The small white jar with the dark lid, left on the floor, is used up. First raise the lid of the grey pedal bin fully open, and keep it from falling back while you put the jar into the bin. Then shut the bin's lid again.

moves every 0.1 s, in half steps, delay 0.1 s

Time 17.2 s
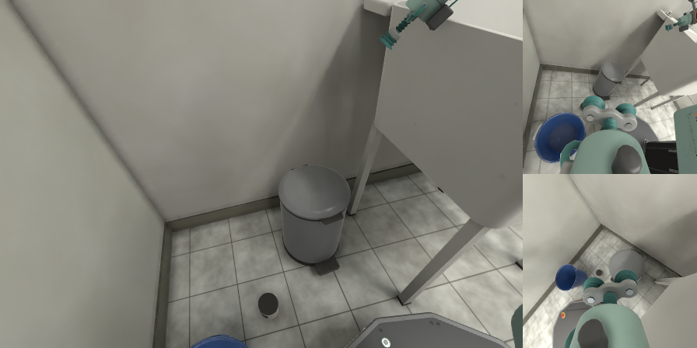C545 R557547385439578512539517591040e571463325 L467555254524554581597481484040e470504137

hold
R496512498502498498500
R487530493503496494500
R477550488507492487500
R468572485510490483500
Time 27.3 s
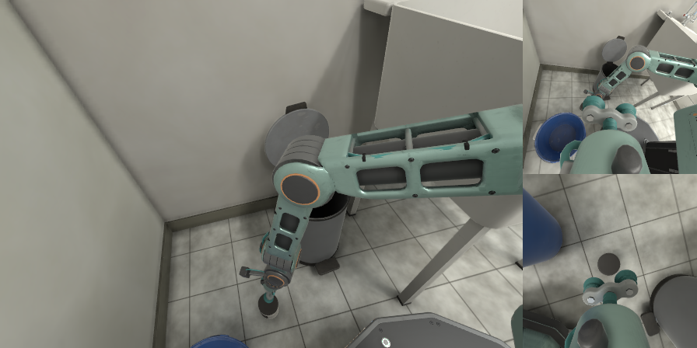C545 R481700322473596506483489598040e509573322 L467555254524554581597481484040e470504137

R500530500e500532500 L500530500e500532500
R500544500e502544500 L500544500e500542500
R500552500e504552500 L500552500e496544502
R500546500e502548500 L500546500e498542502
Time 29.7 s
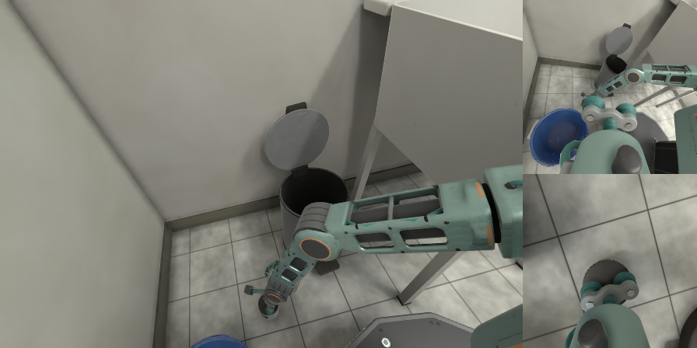C545 R478739323473596506482489598000e517614319 L467578253524554581597481484040e470527137

R500506500
R502494500
R504480500
R504458498e471446511
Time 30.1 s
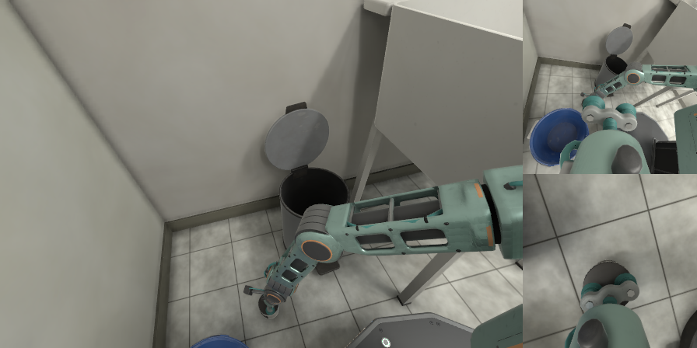C545 R478739324473596506482489598000e518615318 L467579254524554581597481484040e470527137

R504436498e463426512
R504424500
R504424500
R504442498
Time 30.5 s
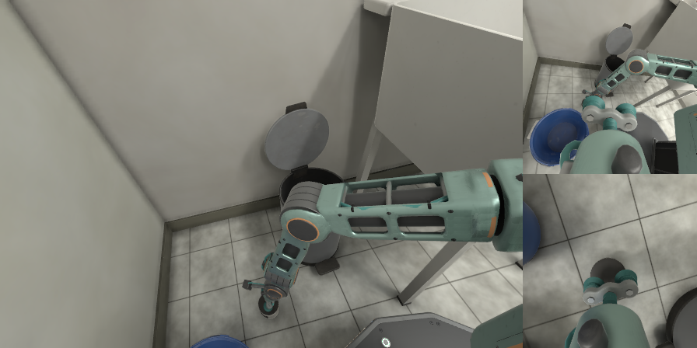C545 R479725323473596506483489598000e511600321 L467579254524554581597481484040e470527137

R502460498
R502480500
hold
hold
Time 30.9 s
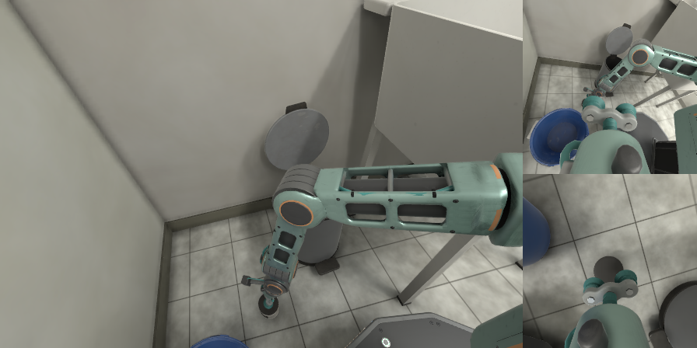C545 R480718323473596506483489598000e508590323 L467579254524554581597481484040e470527137

R502514500500500500540
R506530497500500498500
R508550495500500496500
R504564498
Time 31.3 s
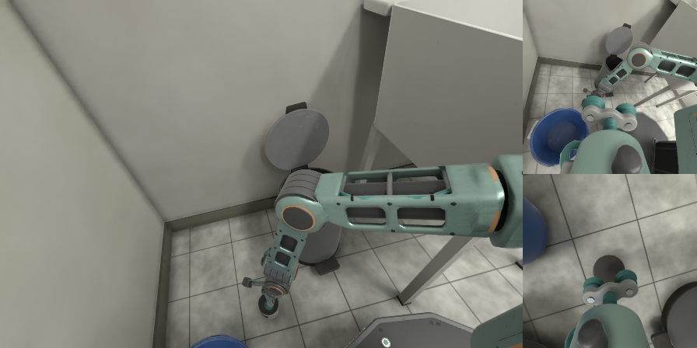C545 R480722323474596506482489598000e509593323 L467579254524554581597481484040e470527137

R500564500500500498500e522568482
R498556500e522560482
R496540498e519548486
R496528500500500500478e515534490
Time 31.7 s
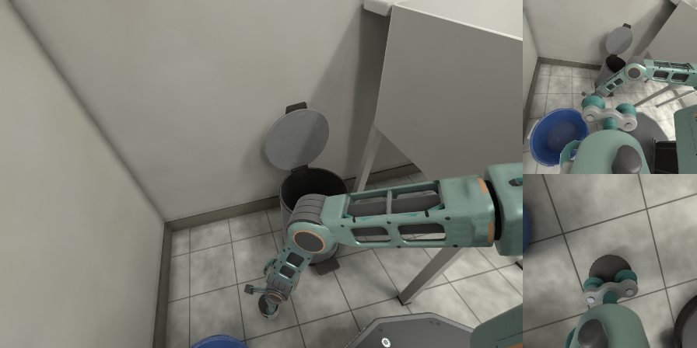C545 R480735322476597506482490598040e514608320 L467579253524554581597481484040e470527137

R494522503e515530492
R492522503e515528492
R494516501e511520493
R500506500e504508498
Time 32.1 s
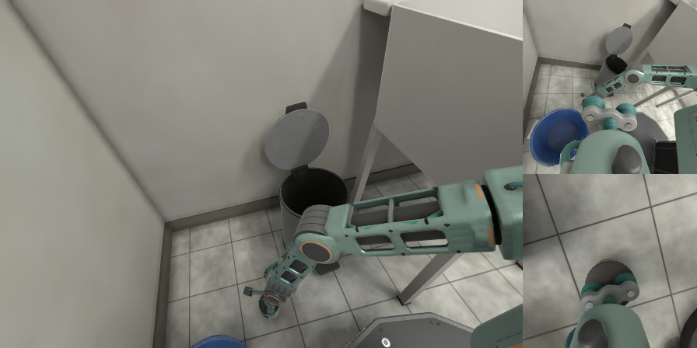C545 R478740323476597506482490598000e517615318 L467579253524554581597481484040e470527137

R502494500e496492504
R504480500e487470509
R504454500e473446515
R502434498e468424521
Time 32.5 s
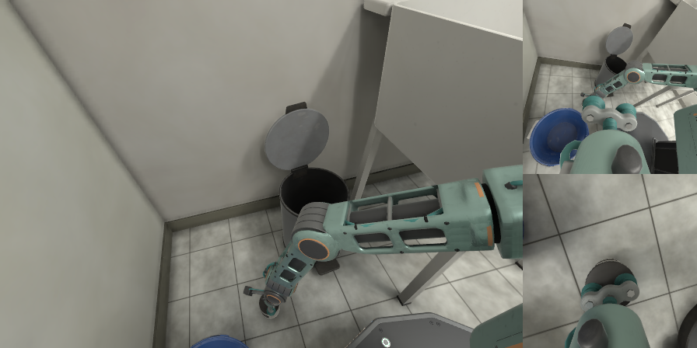C545 R479737323476597506482489598000e516613318 L467579254524554581597481484040e470527137

R502424498e468416519 L502500500
R504422498498500500500e471416515
R504436500e481432512
R502458500e489460507
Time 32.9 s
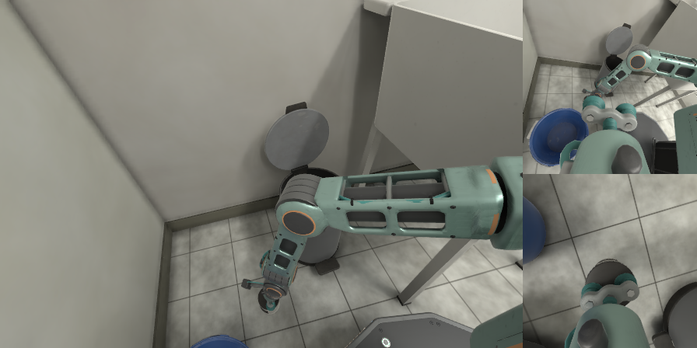C545 R480721322476597506482489598000e509595322 L467579254524554581597481484040e470527137

R500482500
hold
R500498500
hold
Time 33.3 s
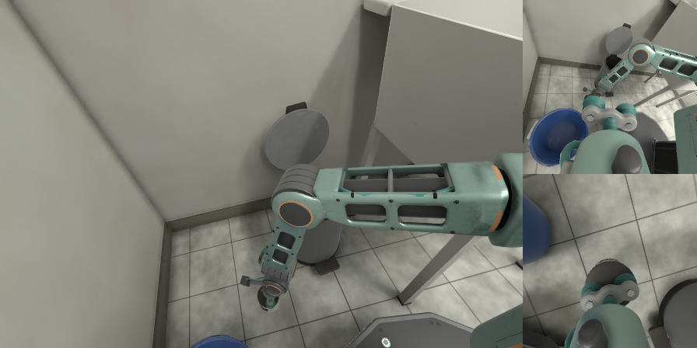C545 R480717322476597506482490598000e507589323 L467579254524554581597481484040e470527137

hold
R505480508500498502500
R512458519500496502500
R517434530502492500500
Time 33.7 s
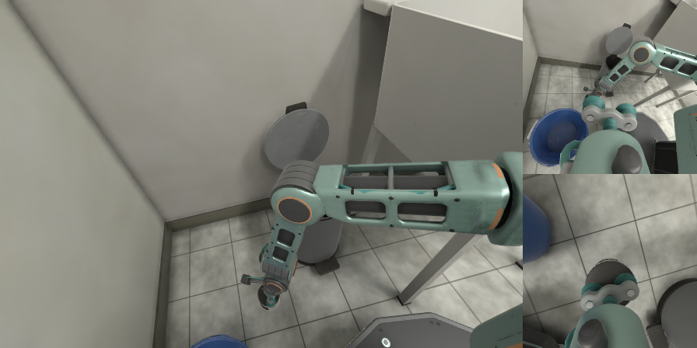C545 R481714324475597506481489598000e507587323 L467579254524554581597481484040e470527137

R522416538504488500500e496410519
R522408540504488500500
R524404540506488499500
R524402540506486499500
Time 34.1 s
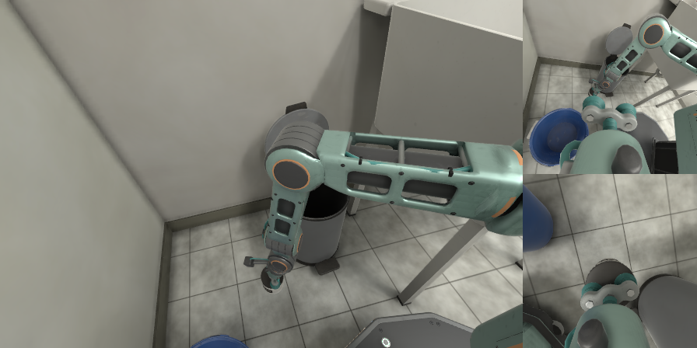C545 R485698331475597507475487596000e507570328 L467579254524554581597481484040e470527137

R522402540506486499500
R522402538508484499500e518404498
R522400538510484499500e521404492
R520402536512484499500
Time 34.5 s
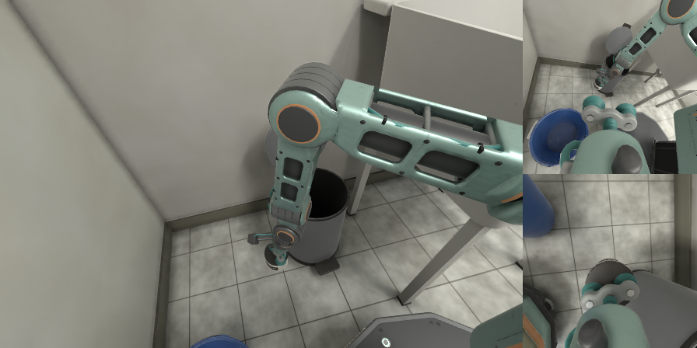C545 R491674341475596511463480591000e510548330 L467579254524554581597481484040e470527137

R520402536512482501500
R527406543512480499500
R532414553512478497500
R539428566510476495500
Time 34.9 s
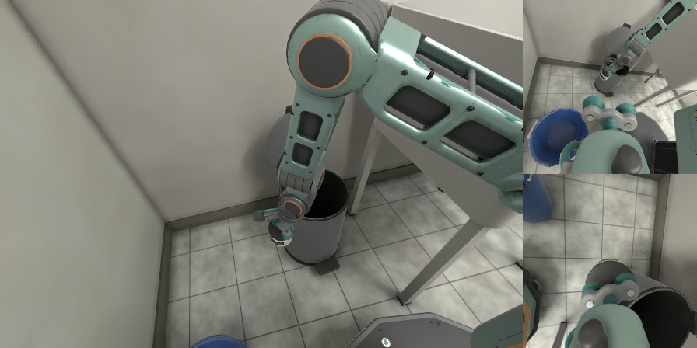C545 R496655348474595516452473584000e517528328 L467579253524554581597481484040e470527137

R544446576507476493500
R549464585507476493500
R554478589507476491500e539490542
R556492593505476489500e531504545
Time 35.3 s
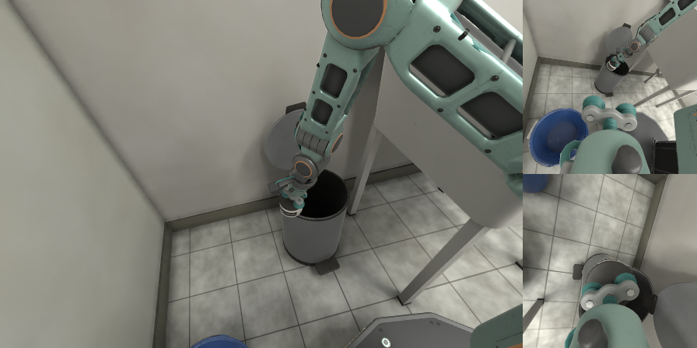C545 R507642367475595518435470570000e529517335 L467579254524554581597481484040e470527137

R556504591503478490500
R556518591501478490500
R553532587501478490500
R546552576499482490500
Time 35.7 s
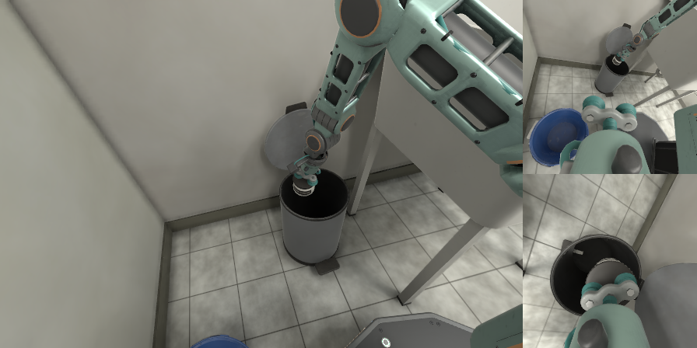C545 R519644387480597515421475556000e535520347 L467579254524554581597481484040e470527137

R541570562497484490500
R528588537495490494500
R514600515496496496500
R506606501496498496500
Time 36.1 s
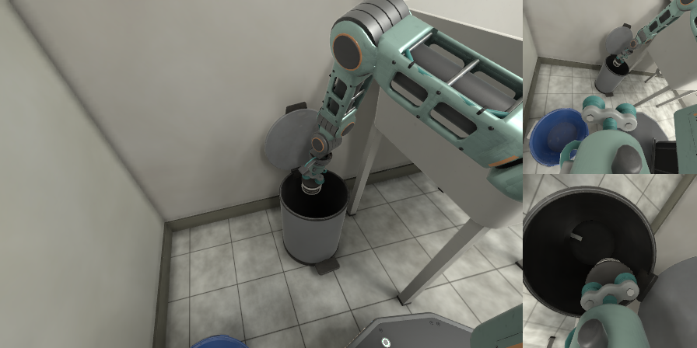C545 R527661398485598511415481548000e538536359 L467579254524554581597481484040e470527137

R504608496494500497500
R501606492494500499500e489602513
R501606490494502499500
R499606490492502499500
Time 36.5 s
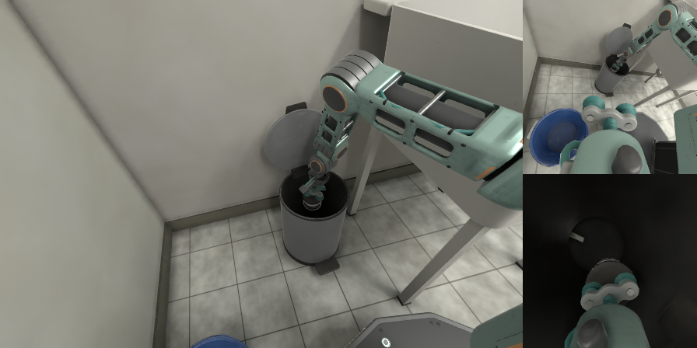C545 R528685398487599507413486548000e536558364 L467579254524554581597481484040e470527137

R499606492492500499500
R501606492494500499500
R499606492494502499500
R499602492494502499500
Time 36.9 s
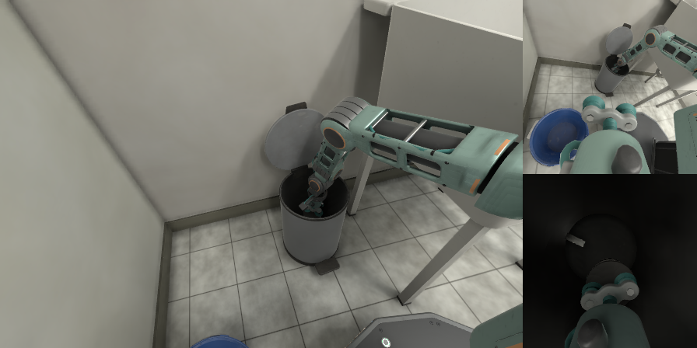C545 R528709397489599502413490549000e538582365 L467579254524554581597481484040e470527137

R501594492494500499500
R499578492
R499562492496502500500
R497540494
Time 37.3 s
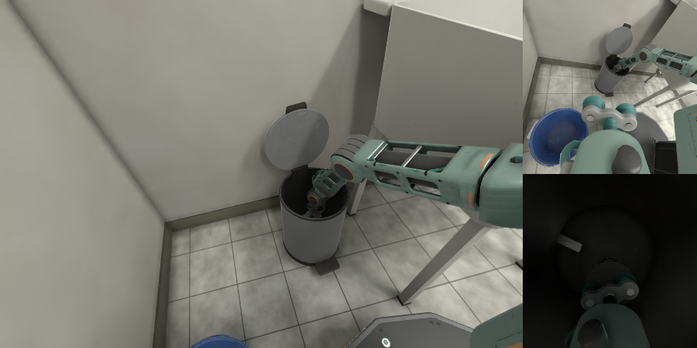C545 R529728396491600498413493548000e545605362 L467579254524554581597481484040e470527137

R498526496498502500530
R498516496
R500508498
hold
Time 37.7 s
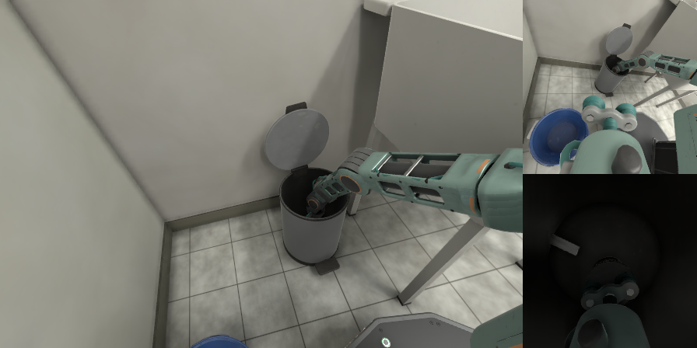C545 R529733396491600497413494549040e549614359 L467579253524554581597481484040e470527137

hold
hold
hold
R498482498500498500500
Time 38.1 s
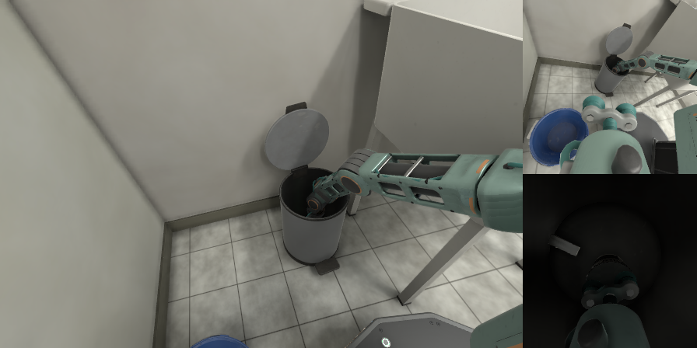C545 R529733395491600497413494549040e550614359 L467579254524554581597481484040e470527137

R498458500502496500500
R496430504504494500500
R496408504504494500500e452394519
R498398504504492500500e455388513
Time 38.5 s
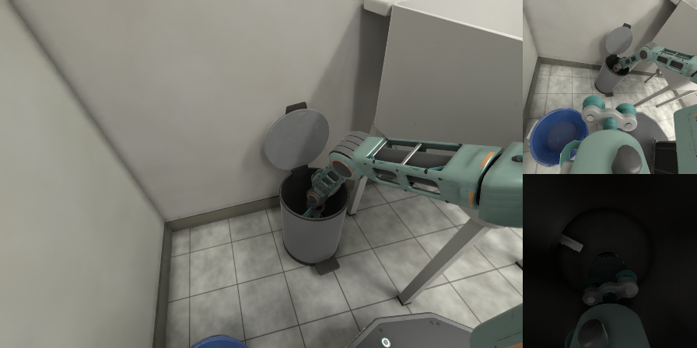C545 R528722396491600499412492546040e544603362 L467579254524554581597481484040e470527137

R498398504504492500500e465394508
R497394506504492500500
R497394506504492500500
R498396504504494498500
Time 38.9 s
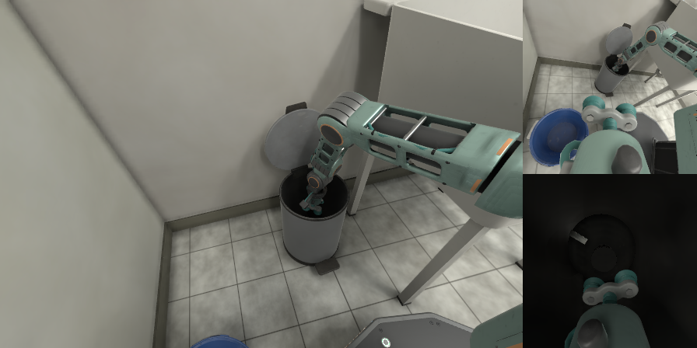C545 R528699397490600502409490541040e536578364 L467579254524554581597481484040e470527137

R499396506504494498500
R499398506504494500500
R497396506504494500500e494408479
R497396506504496498500e495410472
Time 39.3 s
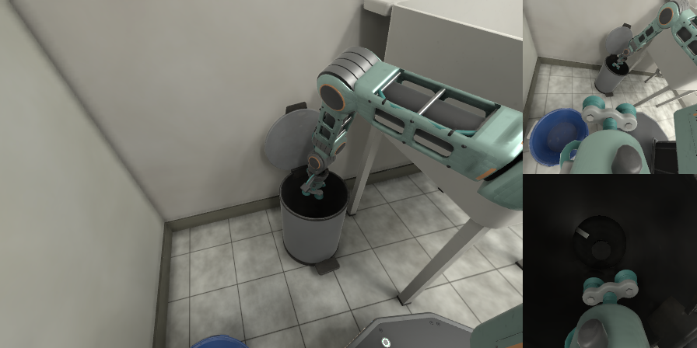C545 R528676398490599505407489536040e534556363 L467579254524554581597481484040e470527137

R497396506504498498500e503412472
R497396508504496500500e507414469
R495396509506492501500
R493400511510488501500
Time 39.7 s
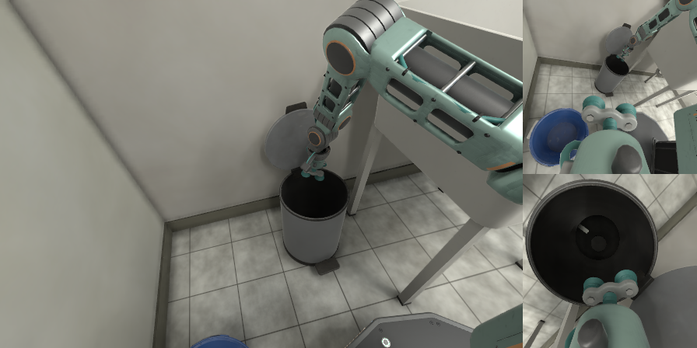C545 R527652400490599508406488533040e534536356 L467579254524554581597481484040e470527137

R491398513512484501500
R489398513514480501500
R488400515516478500500
R486400518516476500500e507446449
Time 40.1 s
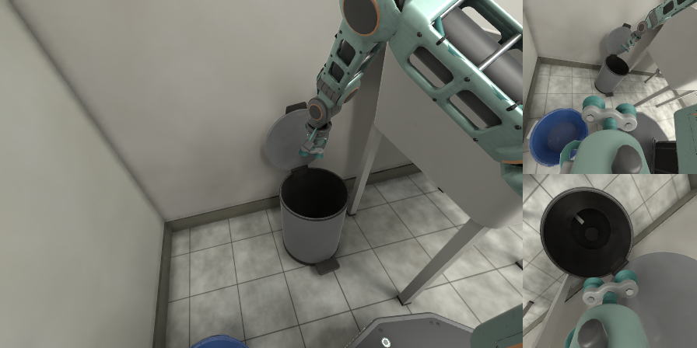C545 R525629402488598517403484519040e537519347 L467579254524554581597481484040e470527137

R484400520518474500500
R481406530520472500500
R478412542522470498500
R474424559522472496500
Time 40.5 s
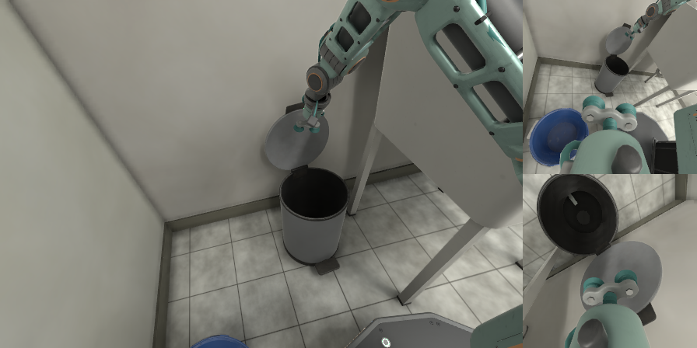C545 R521608408483594528401483496040e539508336 L467579254524554581597481484040e470527137

R469438572522474496500
R469454584520476496500
R469470586518478496500
R472484577516482496500
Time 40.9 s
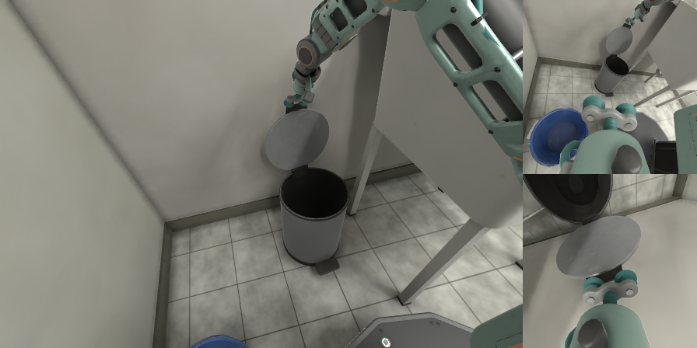C545 R515595425480590538404489474040e540508337 L467579254524554581597481484040e470527137

R479492565512488497500
R485498546508492497500
R491500529506496499500
R495500515
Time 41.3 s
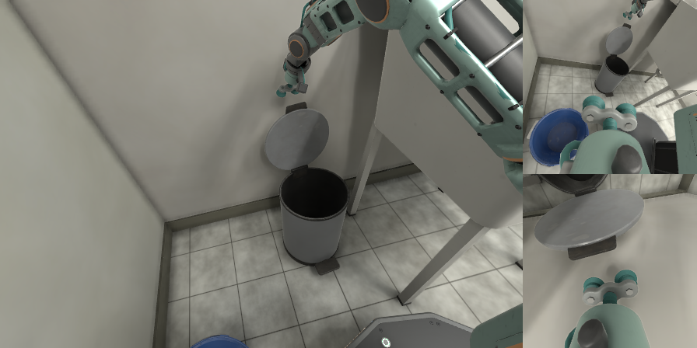C545 R510593437479588543406494465040e540515346 L467579254524554581597481484040e470527137

hold
R500500500500500500500
hold
R500504500
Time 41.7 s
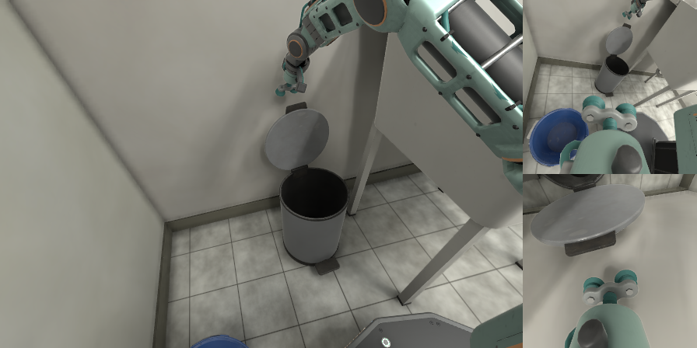C545 R510593439478587544407494465040e540516347 L467579254524554581597481484040e470527137

R500520498500498500500
R502536496
R503538490
R508530479
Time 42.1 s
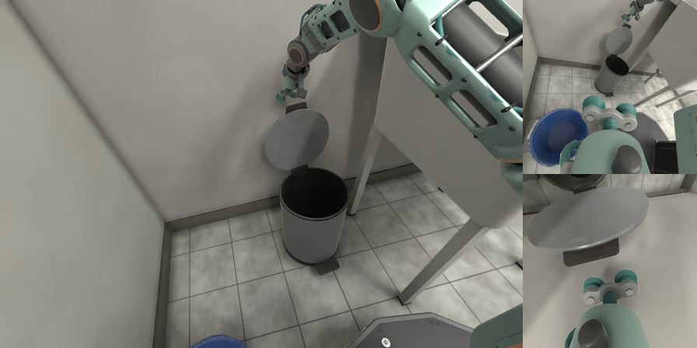C545 R510599438478587544407495464040e539518347 L467579254524554581597481484040e470527137

R512512463e483490476
R517500448496500498500
R523500429492500497500
R527504415490498497500
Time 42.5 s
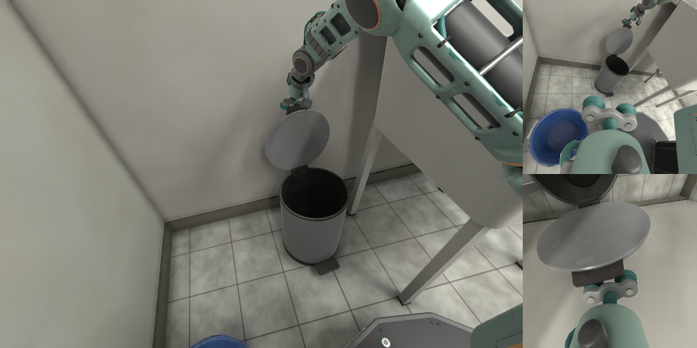C545 R513601428479588542407494464040e536516342 L467579254524554581597481484040e470527137

R530512404490498499500
R534522400488500497500
R532532404486500497500
R529538409486498497500
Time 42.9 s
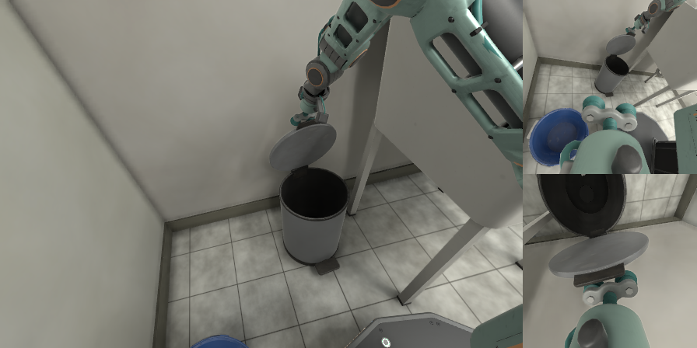C545 R520605407479591535407493464040e535508331 L467579254524554581597481484040e470527137

R527542417488498497500
R526540423490500497500
R525530427492500499500e490498477
R523514431
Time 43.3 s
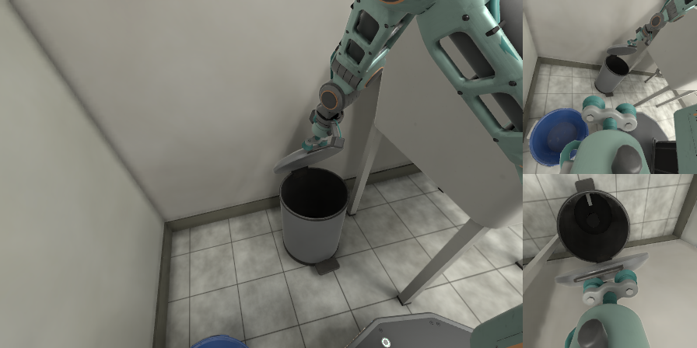C545 R526614389480594527407491464040e534506326 L467579254524554581597481484040e470527137

R523496435
R522480439
R518470446498498498500
R515466452
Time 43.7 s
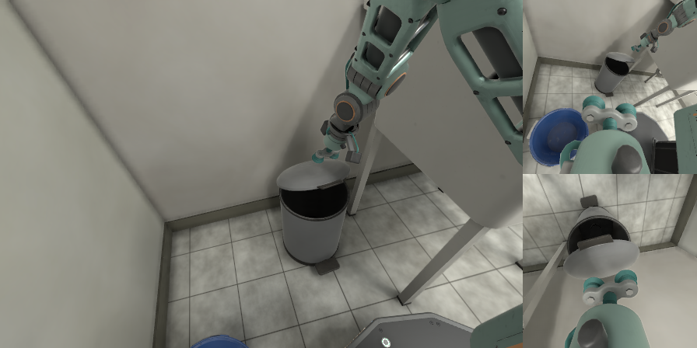C545 R531612375480594526407490464040e534502317 L467579254524554581597481484040e470527137

R512470465
R508478477
R503490490
hold
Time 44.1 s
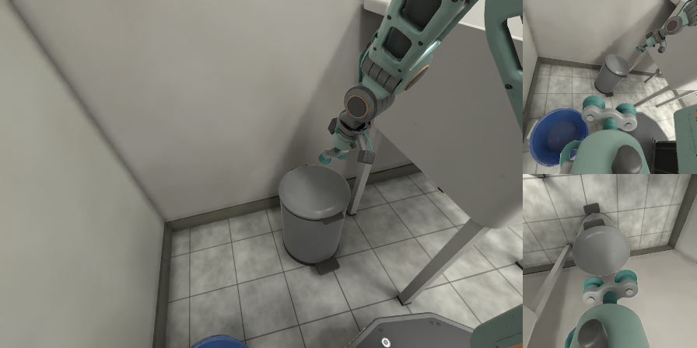C545 R533606368480595526407491464040e537497307 L467579254524554581597481484040e470527137

hold
hold
hold
hold
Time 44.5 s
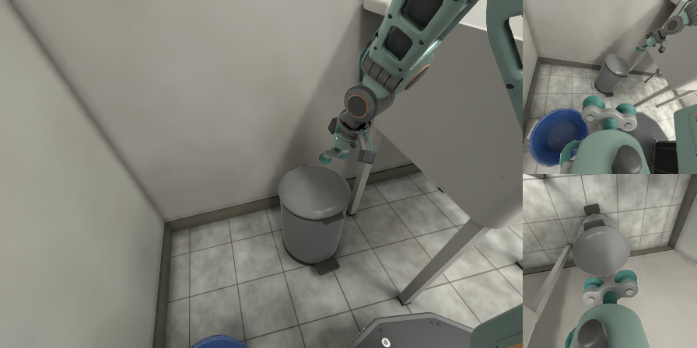C545 R533606368481595525407491464040e537496307 L467579254524554581597481484040e470527137

hold
hold
hold
hold
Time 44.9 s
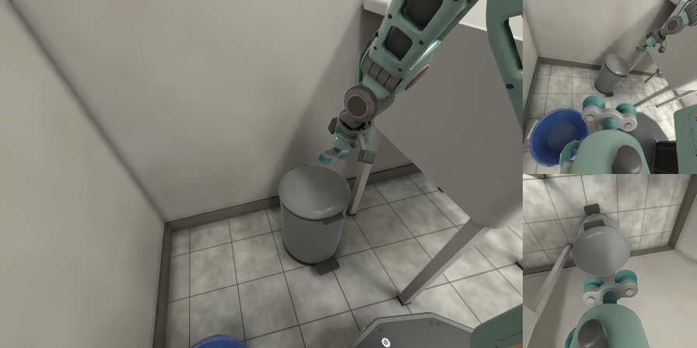C545 R533606368481595525407491464040e537496307 L467579254524554581597481484040e470527137

hold
hold
hold
hold
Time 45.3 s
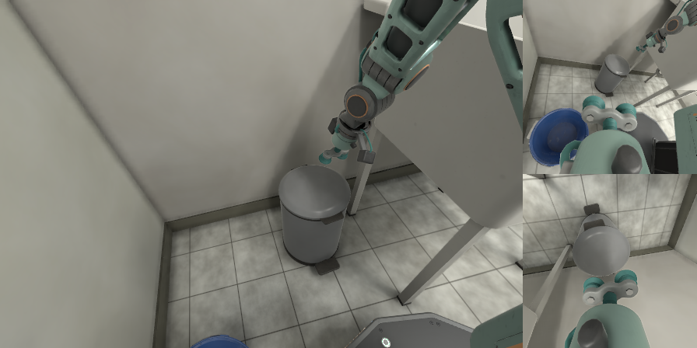C545 R533606368481595525407491464040e537496307 L467579254524554581597481484040e470527137

hold
hold
hold
hold
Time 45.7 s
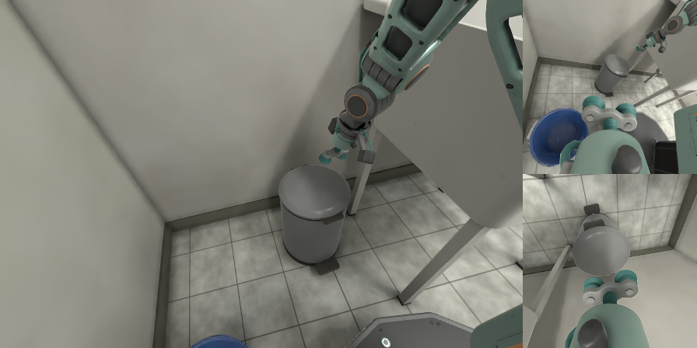C545 R533606368481595525407491464040e537496307 L467579254524554581597481484040e470527137

done
